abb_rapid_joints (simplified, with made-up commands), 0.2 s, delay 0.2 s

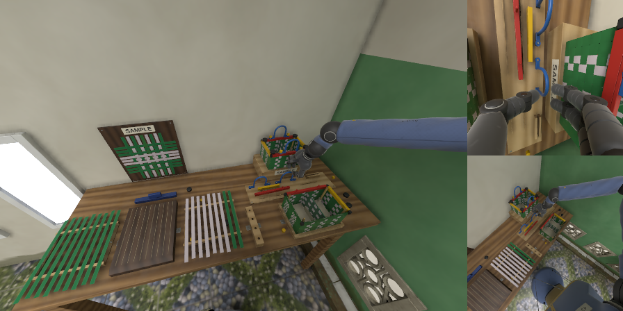R joints 101 54 -120 109 -49 -15 128, 815 -335 159, 39 9 -92, 90 20 40, 20, tips 0 -22 176, 15 21 178, -15 21 178. Torso joints 801. Base. Camera 142 -5 826, 76 3 -65, 4 -100 0
MoveAbsJ [101.0,53.9,-120.2,108.5,-49.5,-15.4,127.7], v10, fine, tool0;
g_MoveTo 20.0;
Set_thumb [0.0,-21.9,176.1];
Set_index [15.2,20.5,178.0];
Set_middle [-15.2,20.8,177.8];
Set_torso [801.0];
Set_base [0.0,0.0,0.0];

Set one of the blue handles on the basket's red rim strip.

MoveAbsJ [98.7,53.1,-120.0,106.7,-46.1,-16.6,123.8], v50, fine, tool0;
g_MoveTo 20.3;
Set_thumb [0.0,-22.0,176.1];
Set_index [15.2,20.9,178.0];
Set_middle [-15.2,20.9,177.7];
